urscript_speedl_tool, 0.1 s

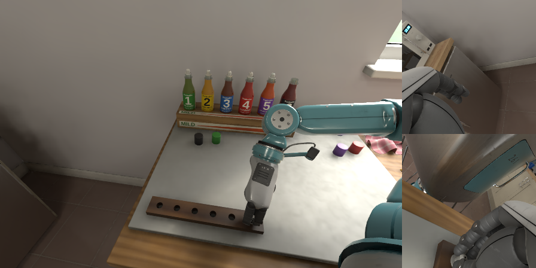R 120 403 201, -5 99 -9, -49 -10 -86, 3, tips 16 36 124, 24 54 125, 6 54 126. L -486 124 -90, 0 100 0, 58 0 -81, 96, tips 15 12 123, 21 -106 124, 4 -106 125. Base. Head -36 39. Camera 447, 0 63 78, 100 0 0

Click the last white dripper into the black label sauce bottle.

speedl(in_tool([-0.001, -0.004, -0.073, 0.00, 0.00, 0.04]), a=5) # right
rq_move(255) # right
set_thumb([0.000, 0.000, 0.000]) # right
set_index([0.000, 0.000, 0.000]) # right
set_middle([0.000, 0.000, 0.000]) # right
speedl(in_tool([0.000, 0.000, 0.000, 0.00, 0.00, 0.00]), a=5) # left
rq_move(0) # left
set_thumb([0.000, 0.000, 0.000]) # left
set_index([0.000, 0.000, 0.000]) # left
set_middle([0.000, 0.000, 0.000]) # left
set_base([0.000, 0.000, 0.00])
set_head([0.00, 0.00])
